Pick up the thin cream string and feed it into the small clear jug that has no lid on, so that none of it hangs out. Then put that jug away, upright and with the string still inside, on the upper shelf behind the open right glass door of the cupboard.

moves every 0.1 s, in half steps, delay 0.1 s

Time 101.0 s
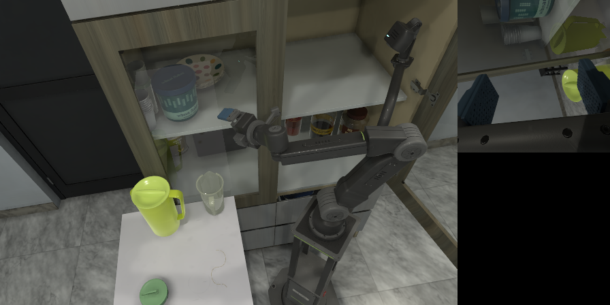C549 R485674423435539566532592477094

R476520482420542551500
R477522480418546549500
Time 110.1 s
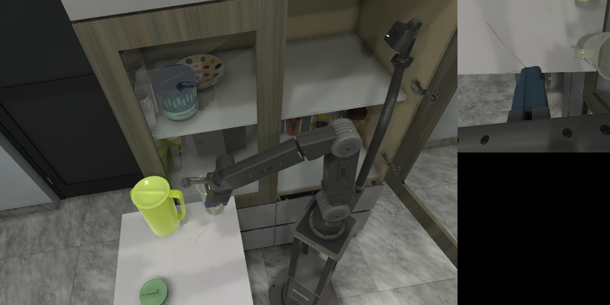C549 R466723390465593494476497597000

R494456596497522506500
R493474604497518506500
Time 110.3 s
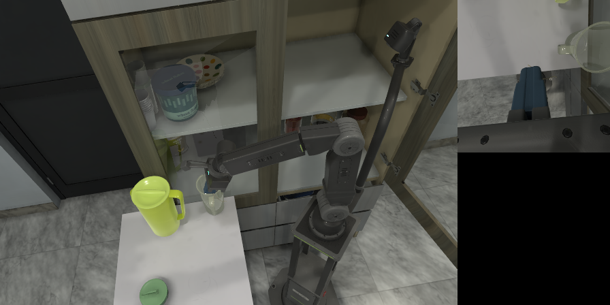C549 R465717400462592496485498599000

R492486608499516506500
R492492606499514504500
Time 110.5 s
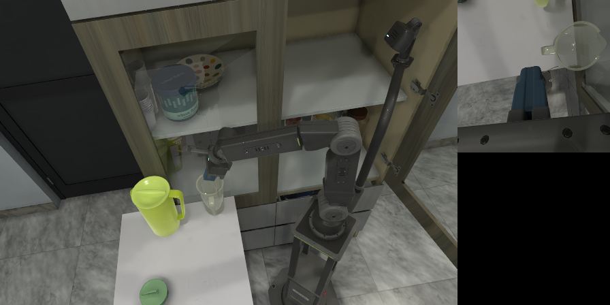C549 R464716411460592497490499600000

R494494598499512504500
R497496576499508504500
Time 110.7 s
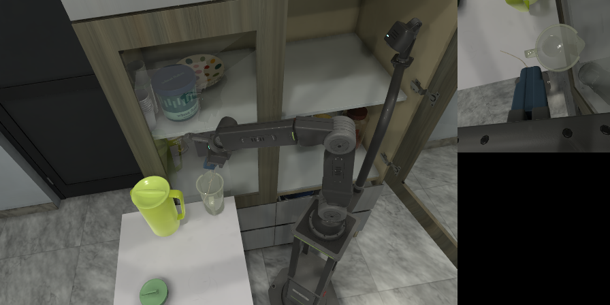C549 R464715422459591498495499600000

R498498552500506502500
R498498526
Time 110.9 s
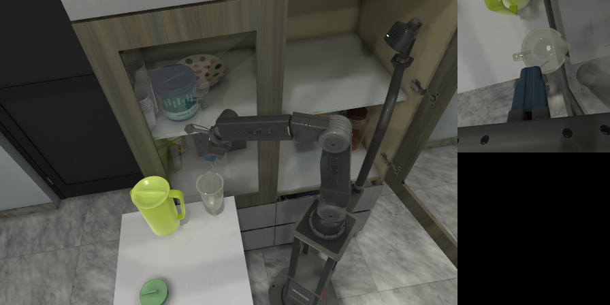C549 R464715428458591499497500600000

hold
R500500500
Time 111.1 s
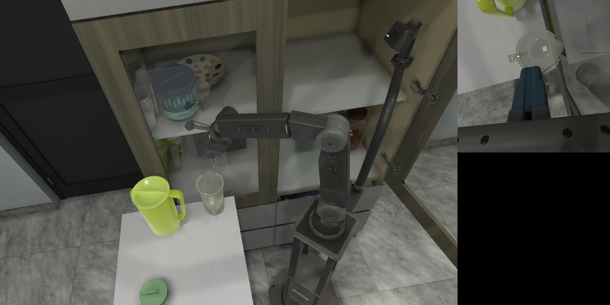C549 R464714429458591499498500600000

hold
hold
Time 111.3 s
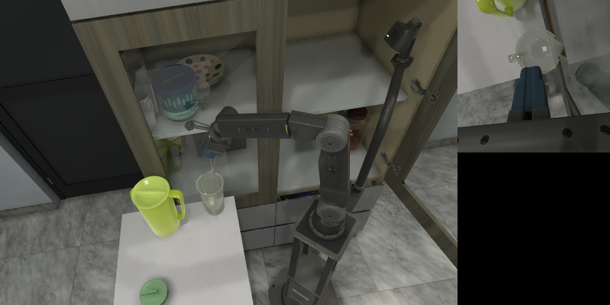C549 R464715429458591499498500600000

hold
hold
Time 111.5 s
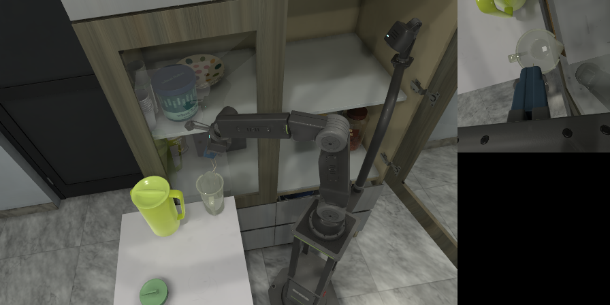C549 R464715429458591499498500600000

hold
hold
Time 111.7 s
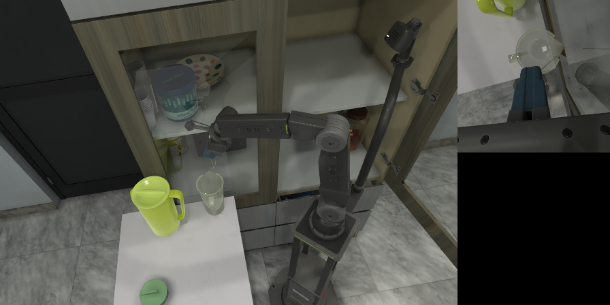C549 R464715429458591499498499600000

hold
hold
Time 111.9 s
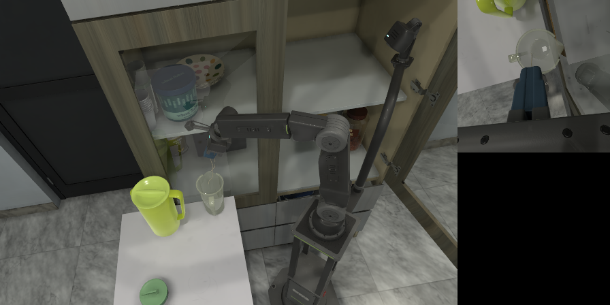C549 R464715429458591499498499600000

hold
hold
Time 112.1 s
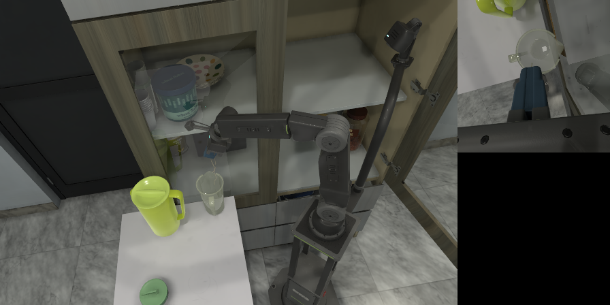C549 R464715429458591499498499600000

hold
hold
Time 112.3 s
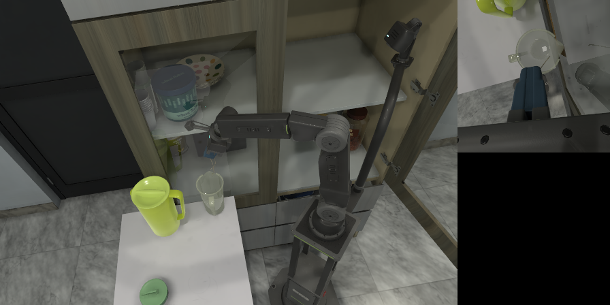C549 R464715429458591499498499600000

hold
hold
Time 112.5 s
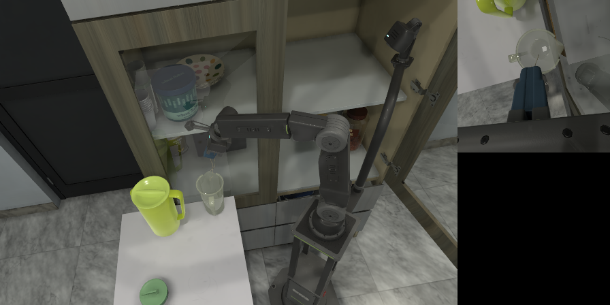C549 R464715429458591499498499600000

hold
hold
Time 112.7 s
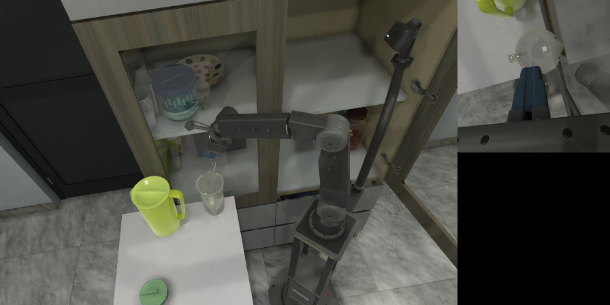C549 R464715429458591499498499600000

hold
hold
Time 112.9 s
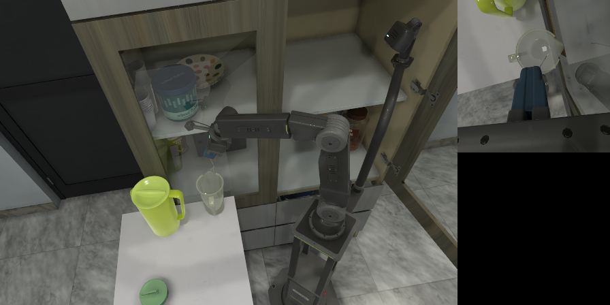C549 R464715429458591499498499600000

hold
hold
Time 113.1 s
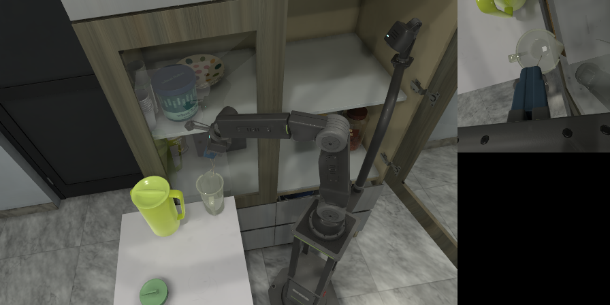C549 R464715429458591499498499600000

hold
hold
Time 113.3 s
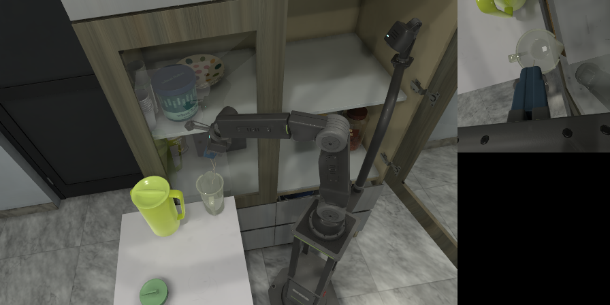C549 R464715429458591499498499600000

hold
hold
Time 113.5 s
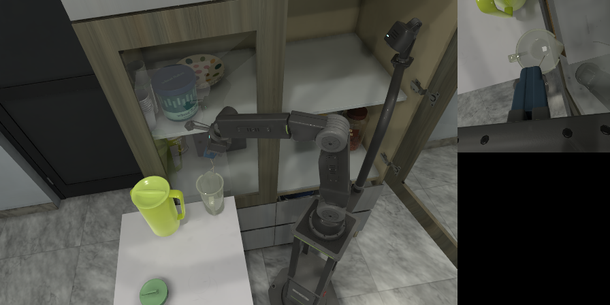C549 R464715429458591499498499600000

hold
hold
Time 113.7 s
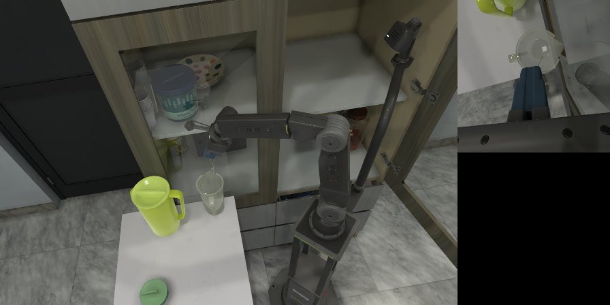C549 R464715429458591499498499600000

hold
hold
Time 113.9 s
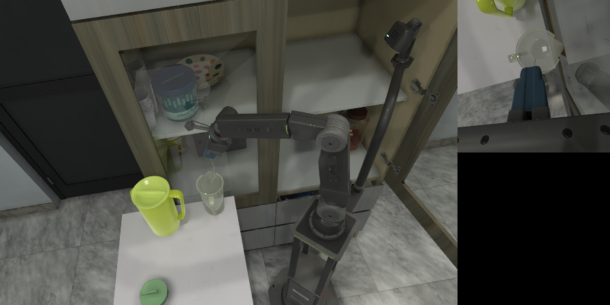C549 R464715429458591499498499600000

hold
hold
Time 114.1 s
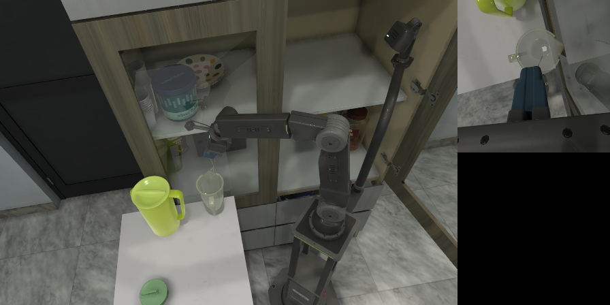C549 R464715429458591499498499600000

hold
hold
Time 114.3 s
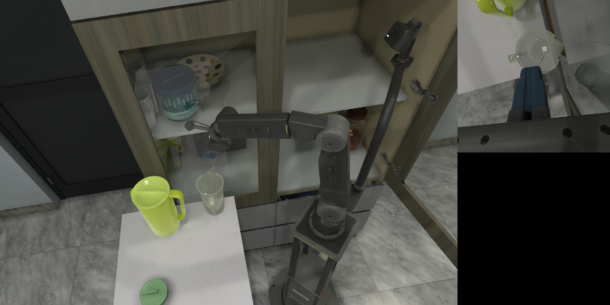C549 R464715429458591499498499600000

hold
hold
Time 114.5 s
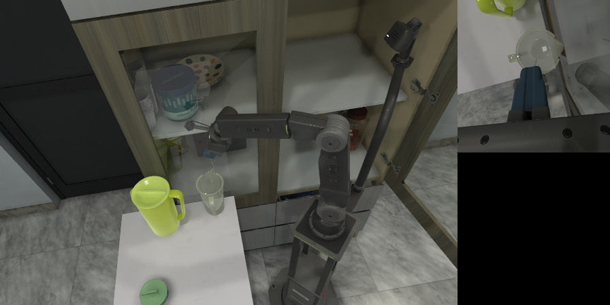C549 R464715429458591499498499600000

hold
hold
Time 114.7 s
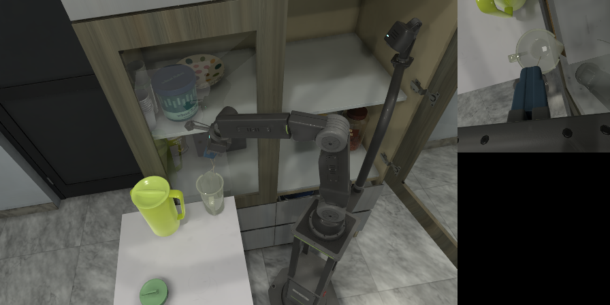C549 R464715429458591499498499600000

hold
hold
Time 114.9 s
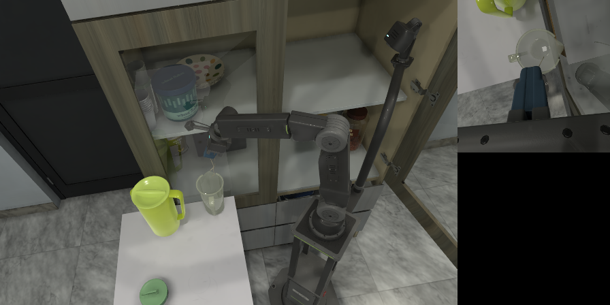C549 R464715429458591499498499600000

hold
hold
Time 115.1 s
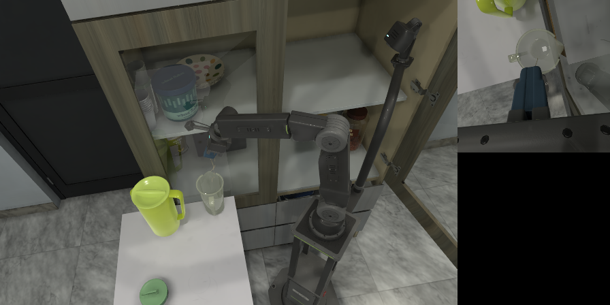C549 R464715429458591499498499600000

hold
hold
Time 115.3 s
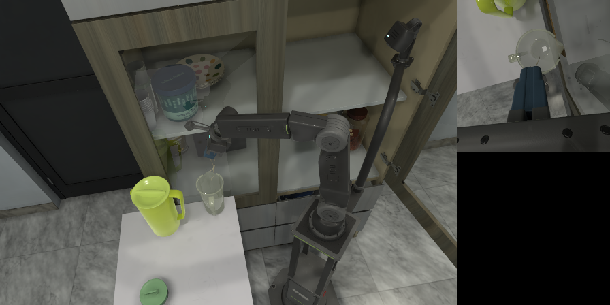C549 R464715429458591499498499600000

hold
hold
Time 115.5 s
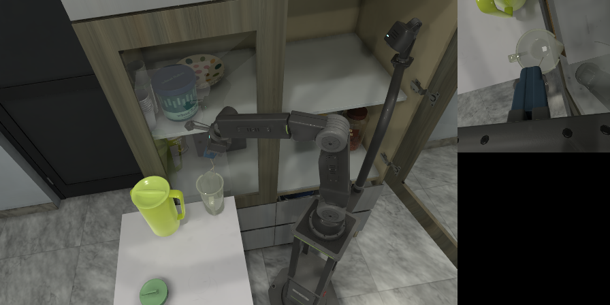C549 R464715429458591499498499600000

hold
hold
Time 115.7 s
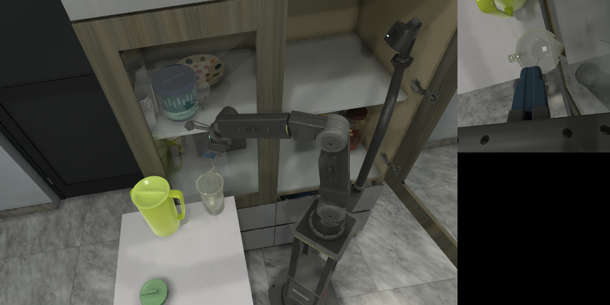C549 R464715429458591499498499600000

hold
hold
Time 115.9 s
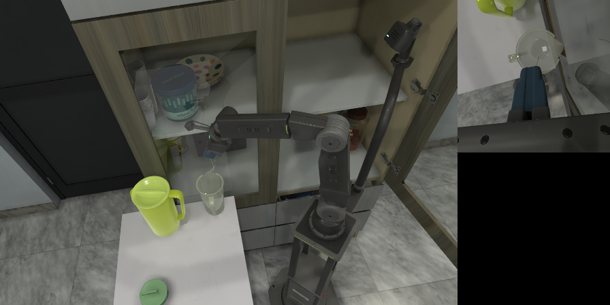C549 R464715429458591499498499600000

hold
hold
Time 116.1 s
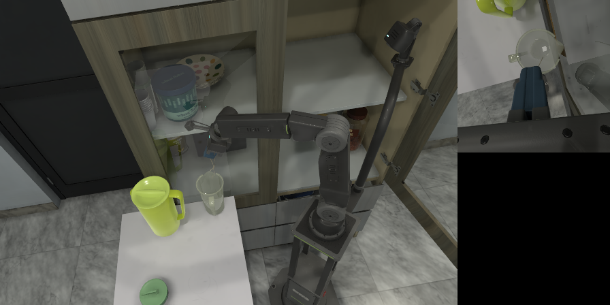C549 R464715429458591499498499600000

hold
hold
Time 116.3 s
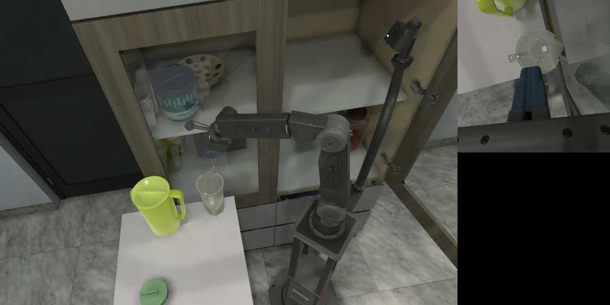C549 R464715429458591499498499600000

hold
hold
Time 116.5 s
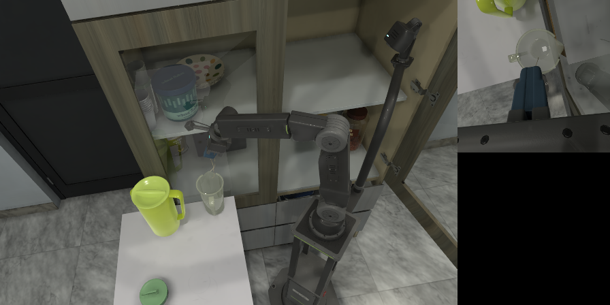C549 R464715429458591499498499600000

R492520501500504500500
R482542501500508500500
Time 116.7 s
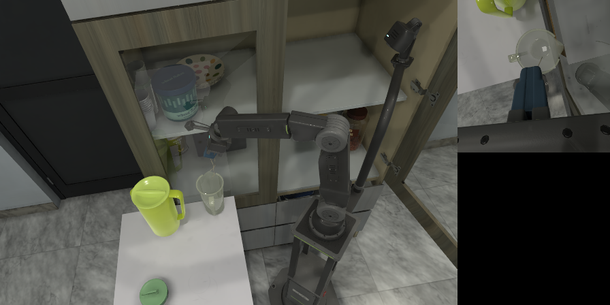C549 R463716429458591500499499600000

R476560500500510500500
R474568500500512502500
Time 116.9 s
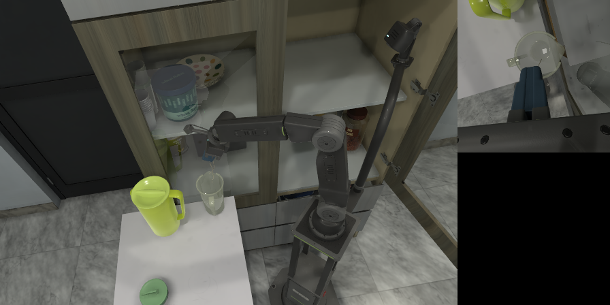C549 R461722429458591501502500600000

R478576501500510500500
R484578502500508500500
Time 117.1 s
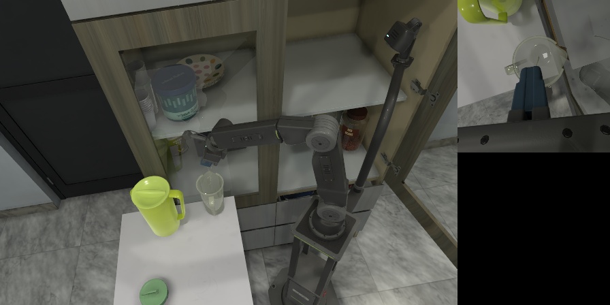C549 R458730429458591503506500600000

R494582501
R500584500
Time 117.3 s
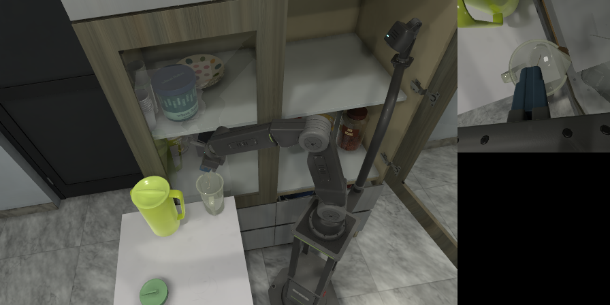C549 R457739429458591504508500600000

R502578500
R502568500
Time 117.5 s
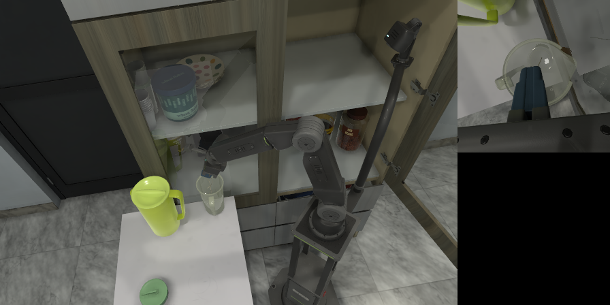C549 R457747429458591504508500600000

R502556500
R500546500
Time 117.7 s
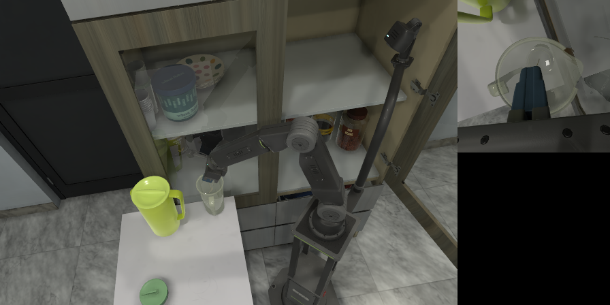C549 R457753429458591504508500600000

R500540500
R500532500500500500531
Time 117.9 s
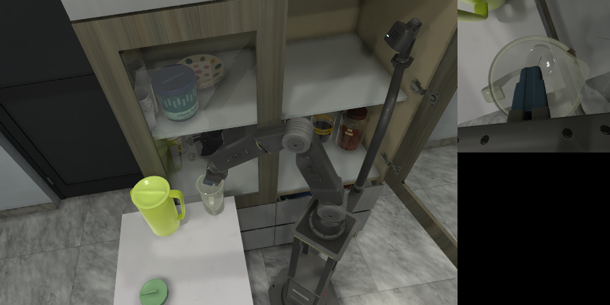C549 R457758429458591504508500600000

R500520500
R500508500
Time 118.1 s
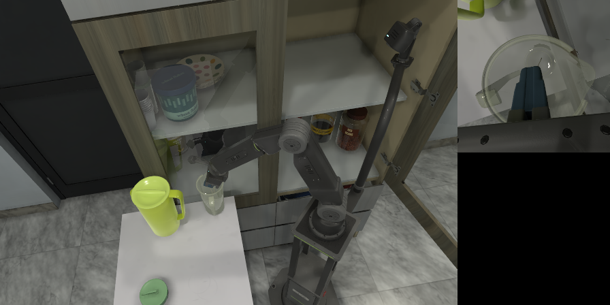C549 R457760429458591504508500600000

hold
hold
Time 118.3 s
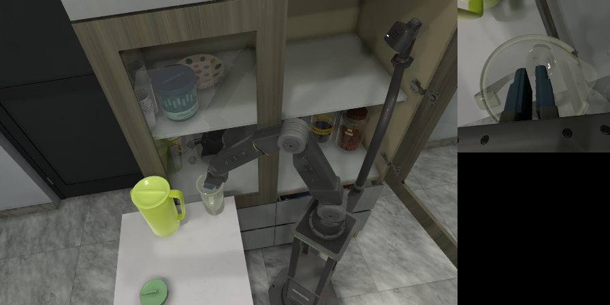C549 R457760429458591504508500600018

hold
hold
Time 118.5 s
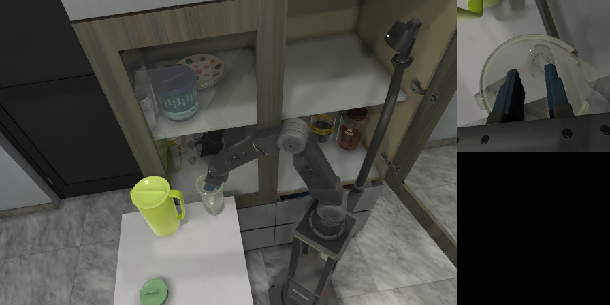C549 R457760429458591504508500600031

hold
hold
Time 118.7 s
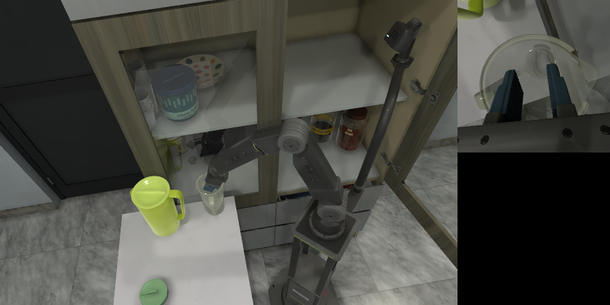C549 R457760429458591504508500600031

hold
hold
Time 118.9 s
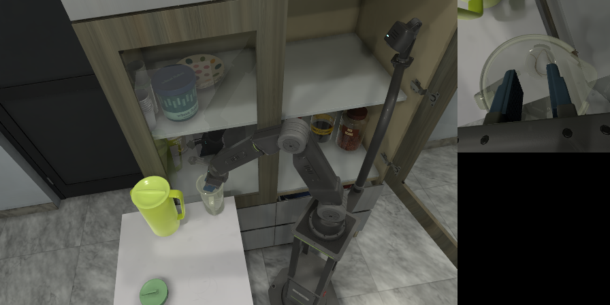C549 R457760429458591504508500600031

hold
R502476498
R505452497
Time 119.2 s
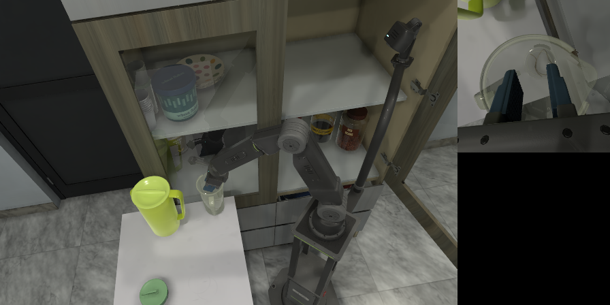C549 R458759429458591504508500600031

R507438493502494500500
R509442491504486501500
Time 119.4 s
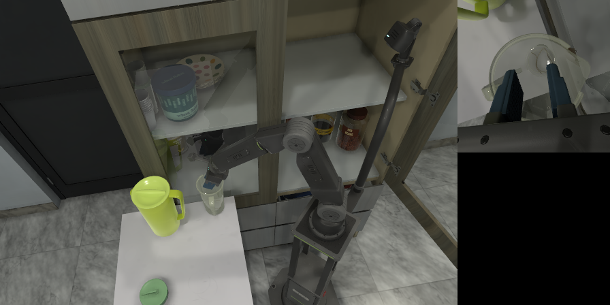C549 R458752429458591503507499600031

R510464489504478501500
R510488489506472501500
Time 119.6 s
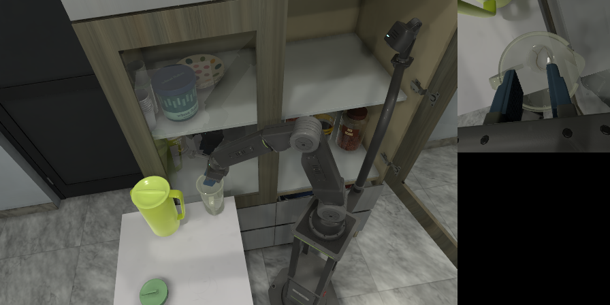C549 R459748428457590502499498600031

R512502490506470501500
R512504490506470501500
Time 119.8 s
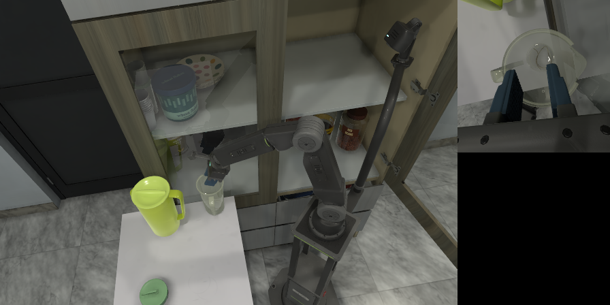C549 R461748426457590499488495599031

R510504489506470501500
R510504489506470501500
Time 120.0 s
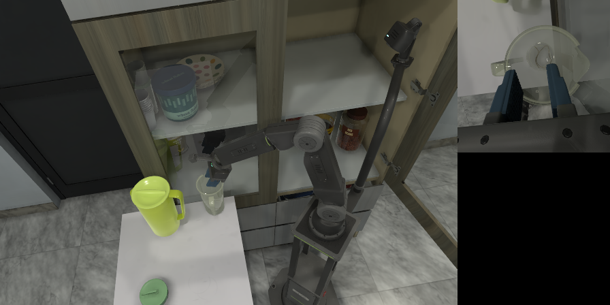C549 R462748425457590497477493597031

R510504489506470501500
R511504492506468501500
